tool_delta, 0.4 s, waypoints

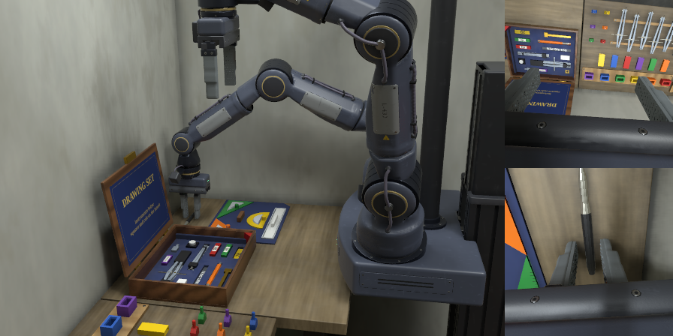R -196 678 1558, 0 100 0, -97 0 24, 25. L -60 199 1037, 0 100 0, -22 0 -98, 110. Base. Camera 695, -1 33 94, 100 3 0

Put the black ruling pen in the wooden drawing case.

R500500500500499500481 L500500500 B500500500
